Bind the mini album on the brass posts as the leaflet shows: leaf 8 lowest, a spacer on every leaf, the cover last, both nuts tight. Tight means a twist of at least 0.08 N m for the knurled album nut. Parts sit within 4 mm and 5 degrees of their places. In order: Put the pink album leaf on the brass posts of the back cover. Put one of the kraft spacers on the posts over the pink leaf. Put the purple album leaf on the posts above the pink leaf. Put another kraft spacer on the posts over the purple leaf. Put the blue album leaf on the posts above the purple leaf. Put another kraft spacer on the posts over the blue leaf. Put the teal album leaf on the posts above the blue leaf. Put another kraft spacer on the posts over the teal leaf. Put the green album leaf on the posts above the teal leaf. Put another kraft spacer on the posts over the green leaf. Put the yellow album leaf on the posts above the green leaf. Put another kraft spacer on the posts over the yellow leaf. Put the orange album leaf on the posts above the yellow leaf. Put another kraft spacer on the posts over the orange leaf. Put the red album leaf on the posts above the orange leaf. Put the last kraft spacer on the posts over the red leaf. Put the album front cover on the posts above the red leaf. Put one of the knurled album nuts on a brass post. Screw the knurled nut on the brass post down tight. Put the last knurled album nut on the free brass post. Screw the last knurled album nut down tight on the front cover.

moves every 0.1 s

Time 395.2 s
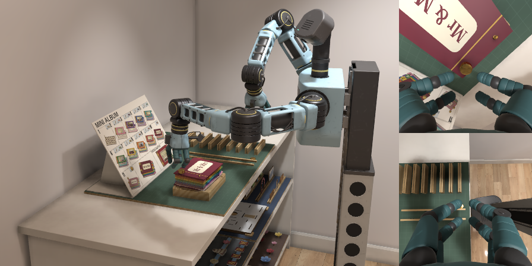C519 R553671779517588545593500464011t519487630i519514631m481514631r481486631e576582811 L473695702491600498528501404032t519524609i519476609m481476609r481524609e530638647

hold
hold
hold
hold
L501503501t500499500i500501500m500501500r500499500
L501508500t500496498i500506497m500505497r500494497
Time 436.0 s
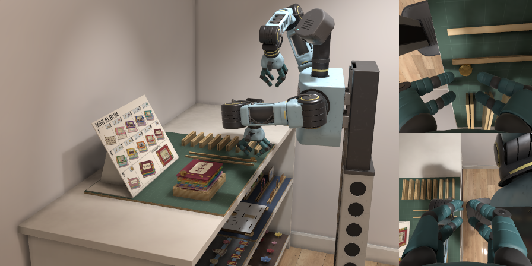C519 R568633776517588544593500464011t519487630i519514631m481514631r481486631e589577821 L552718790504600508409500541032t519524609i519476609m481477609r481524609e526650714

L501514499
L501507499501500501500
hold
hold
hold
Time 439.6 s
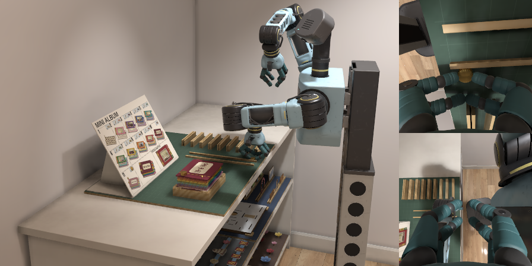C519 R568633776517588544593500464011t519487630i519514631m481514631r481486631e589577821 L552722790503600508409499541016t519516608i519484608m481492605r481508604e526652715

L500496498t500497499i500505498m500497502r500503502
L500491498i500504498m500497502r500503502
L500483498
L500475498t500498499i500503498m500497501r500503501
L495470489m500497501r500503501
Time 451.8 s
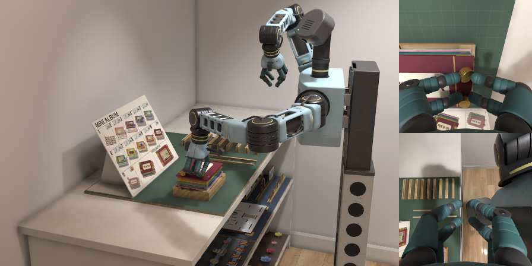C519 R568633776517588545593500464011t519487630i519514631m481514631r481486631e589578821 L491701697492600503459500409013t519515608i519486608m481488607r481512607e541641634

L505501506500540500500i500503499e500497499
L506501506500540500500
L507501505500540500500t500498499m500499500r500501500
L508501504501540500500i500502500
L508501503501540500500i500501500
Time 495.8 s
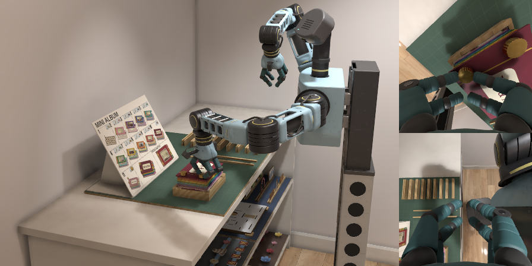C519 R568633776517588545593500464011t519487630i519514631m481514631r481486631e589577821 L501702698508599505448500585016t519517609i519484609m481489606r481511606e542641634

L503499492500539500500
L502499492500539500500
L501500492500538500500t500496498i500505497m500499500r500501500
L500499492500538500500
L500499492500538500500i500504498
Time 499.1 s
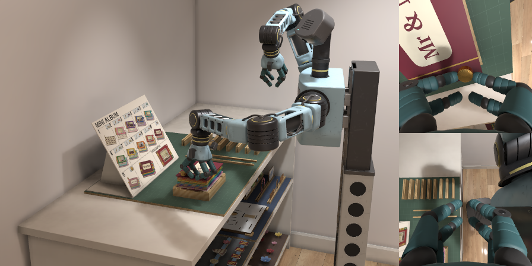C519 R568633776517588545593500464011t519487630i519514631m481514631r481486631e589578821 L492702691494600492575500434018t519517609i519482610m481487607r481513607e541640634

Lt500505500i500494500m500494500r500506500
Lt500506499m500493501r500507501
Lt500503500i500497499m500494501r500506501
Lm500496501r500504501
L502499500500497500500m500497501
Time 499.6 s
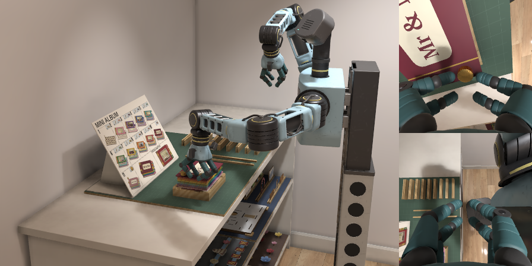C519 R568633776517588545593500464011t519487630i519514631m481514631r481486631e589578821 L492702691494600492575500434029t519522609i519477609m481480608r481520608e541640634

L504499500500484500500i500501500
L507499499500469500500m500499501r500501501
L510499498500451501500
L512499498500438501500
L513499500500431500500
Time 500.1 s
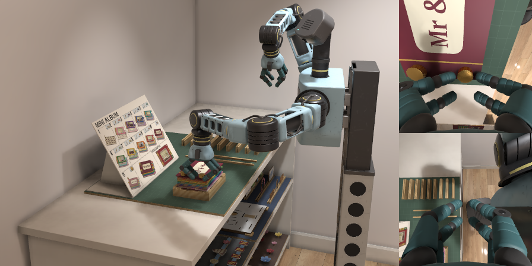C519 R568633776517588545593500464011t519487630i519514631m481514631r481486631e589578821 L495702690498600490598500478028t519522609i519478609m481478609r481522609e541640634

L513499502500428500500e498498501
L512499504500427500500
L511499507500427500500
L510499509500427500500
L508499510500428500500
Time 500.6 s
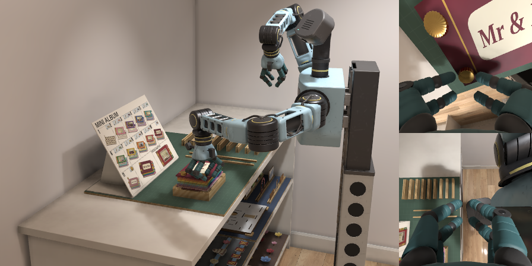C519 R568633776517588545593500464011t519487630i519514631m481514631r481486631e589577821 L500702691507600494566500575028t519522609i519478609m481478609r481522609e541640634

L506500511500428500500
L503500512500428500500
L501499513500427500500e499498500
L498499512500427500500
L496499511500427500500
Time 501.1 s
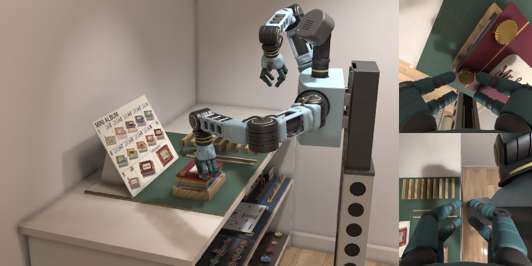C519 R568633776517588545593500464011t519487630i519514631m481514631r481486631e589578821 L501702696509600503465500594028t519522609i519478609m481478609r481522609e541641634

L494499510500428500500
L492499508500428500500
L491499506500427500500
L490499504501427500500
L490499501500427500500e500499500
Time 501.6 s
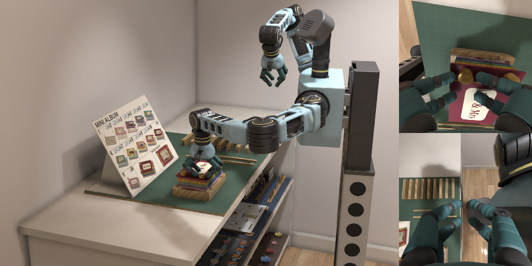C519 R568633776517588545593500464011t519487630i519514631m481514631r481486631e589578821 L497702700502600509401500514028t519522609i519478609m481478609r481522609e542641634

L490500499500428500500e500498500
L490500496500428500500e499498501
L492500494500428501500e500498500
L493499492500427501500
L495498491500427500500
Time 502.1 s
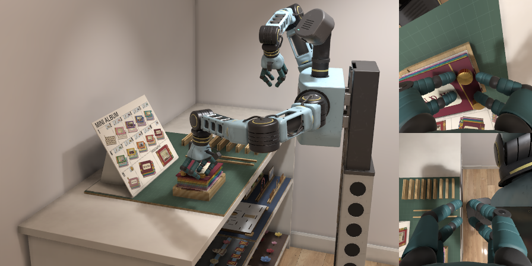C519 R568633776517588545593500464011t519487630i519514631m481514631r481486631e589577821 L492702698492600506440500420028t519522609i519478609m481478609r481522609e542641633

L497499490500429500500t500495500i500505500m500505500r500495500
L499499491500438500500
L501500493500450500500t500495500i500505500m500505500r500495500
L501500495500469500500t500500499i500501500m500501500r500499500
Lt500497498i500506496m500506496r500494496
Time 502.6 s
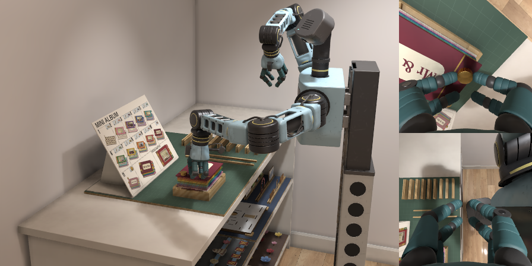C519 R568633776517588545593500464011t519487630i519514631m481514631r481486631e589577821 L491702694491600498521500402019t519517609i519482609m481483609r481517609e542641634

L501499500t500493494i500513490m500512491r500488491
Lt500490493i500517487m500515488r500485488
Li500515489m500510492r500490492
Lt500491495i500515490m500505498r500495498
Lt500493498i500511494m500500503r500500503
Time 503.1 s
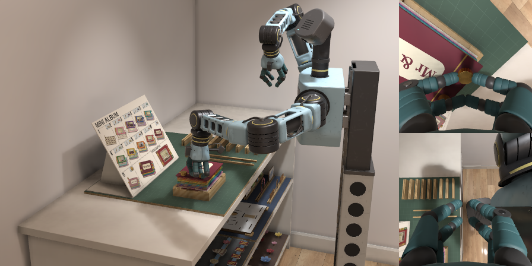C519 R568633776517588545593500464011t519487630i519514631m481514631r481486631e589577821 L491702694491600498525500403015t519515607i519484608m481494602r481506602e542641634

Lt500494498i500510494m500499503r500501503
Lt500495498i500509494m500498502r500502502
L501499501500502500500t500497499i500507496m500497503r500503503
L501499502500510500500t500498499i500505497m500495503r500505503
L501499504500521500500t500499500i500503498m500494503r500506503
L501499505500531500500i500503498e499496500
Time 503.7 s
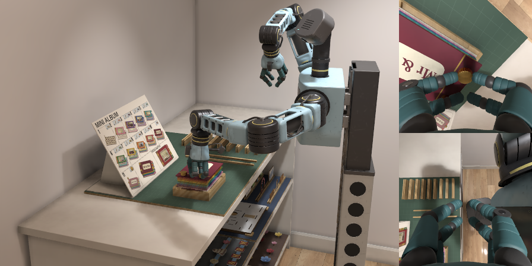C519 R568633776517588545593500464011t519487630i519514631m481514631r481486631e589577821 L491702694490600499515500401017t519516608i519483609m481489607r481511607e542641634

L501499506500538500500
L502499507500541500500i500505498m500500501r500500501
L503499507500542500500t500497498i500506496m500502499r500498499
L504500507500542501500i500508496m500503498r500497498
L504500506500542501500t500496498m500504498r500497498
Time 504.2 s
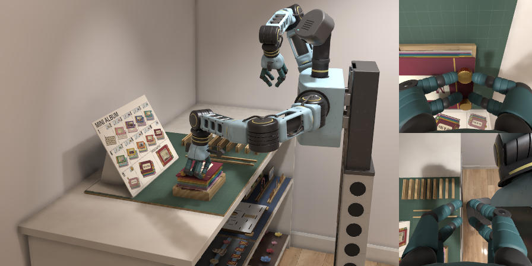C519 R568633776517588545593500464011t519487630i519514631m481514631r481486631e589578821 L491702697491600504457500410017t519516608i519483609m481488607r481512607e542641634

L505499505500542500500t500496498i500509495m500503498r500497498
L506499505500542500500i500508495
L506499504500542500500r500499500
L507499503500542500500t500497499i500507496m500499501r500501501
L507499503500542500500t500498499i500506497m500498502
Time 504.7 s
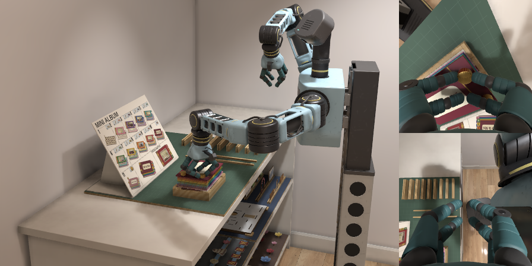C519 R568633776517588545593500464011t519487630i519514631m481514631r481486631e589578821 L493702699495600508413500452016t519515608i519483609m481491605r481509605e542641634

L508499502500542500500i500505497r500502502
L508499501500542500500m500498501r500502501e500496499
L508499500500542500500
L508500499500541500500
L508500499500541500500
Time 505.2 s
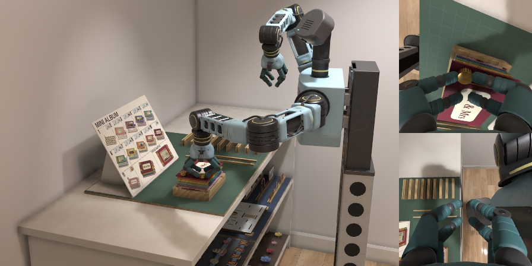C519 R568633776517588545593500464011t519487630i519514631m481514631r481486631e589578821 L496702700501600509401500512017t519516609i519483610m481488607r481512607e542641634

L508500498500541500500t500497498i500506496m500501499r500499499
L507499497500541500500i500507496
L507499496500541500500t500496498m500502499r500498499
L507499495500541500500
L506499494500542500500
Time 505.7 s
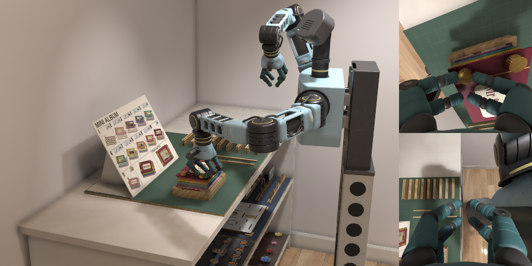C519 R568633776517588545593500464011t519487630i519514631m481514631r481486631e589578821 L499702699506600507425500567016t519516609i519484609m481490606r481510606e542641634

L505499494500542500500
L505499493500542500500i500505497m500499500
L504499493500541500500r500501500
L503499493500541500500t500497498m500499501r500502501e499496500
L502499493500538500500i500504498m500499501
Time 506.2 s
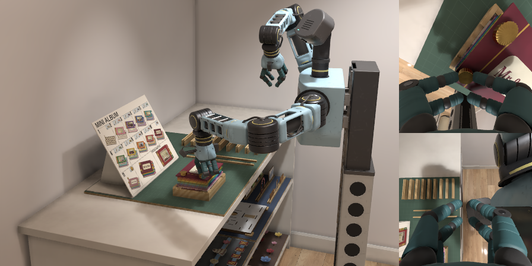C519 R568633776517588545593500464011t519487630i519514631m481514631r481486631e589578821 L501702696509600502478500598016t519516609i519484609m481489606r481511606e542641634

L501499494500533500500i500505497r500501500
L501499496500523500500t500495497m500501500r500499500
Li500506497m500501499r500498499
hold
L500499499
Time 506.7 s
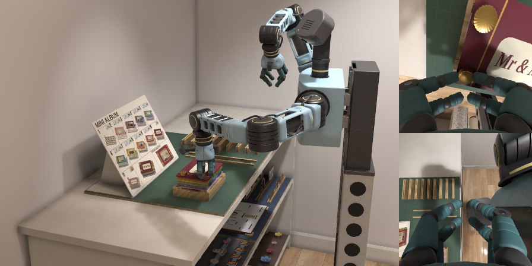C519 R568633776517588545593500464011t519487630i519514631m481514631r481486631e589578821 L501702694510600499510500599016t519516609i519484609m481490606r481510606e541640634

hold
hold
L501500499499502500500t500493496i500509494m500503498r500497498
L501500498500509500500t500489492i500515488m500509493r500491493
L501499497500516500500t500486489i500519484m500513490r500488490
L500499497500521500500m500510492
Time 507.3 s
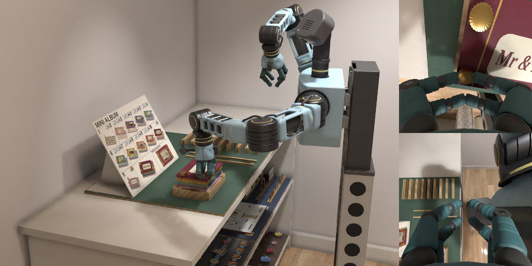C519 R568633776517588545593500464011t519487630i519514631m481514631r481486631e589578821 L501703694510600498519500598014t519516608i519485608m481494603r481505602e541641634

L500498496500522500500t500485489i500519485m500509494r500491494
L500498497500523500500
L499498497500523500500
L499498497500523500500
L499498497500523501500
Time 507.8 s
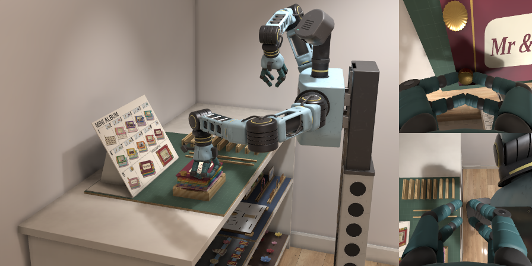C519 R568633776517588545593500464011t519487630i519514631m481514631r481486631e589578821 L500703692509599495551500586014t519515608i519485608m481495603r481505603e541641634

L499498497500523501500
L499498497500523500500
L498498497501523500500
L498498497501523500500
L498498498501522500500
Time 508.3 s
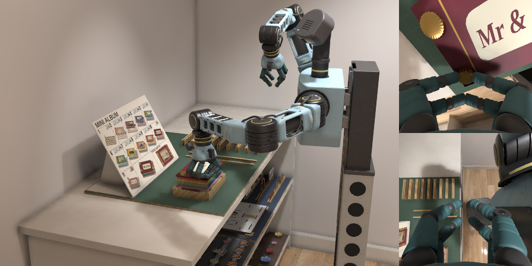C519 R568633776517588545593500464011t519487630i519514631m481514631r481486631e589578821 L499703691506599492577500563014t519515608i519485608m481495604r481505603e541641634

L498498498500522500500
L498498498500523500500
L498498498500520500500
L499498499500513500500
hold
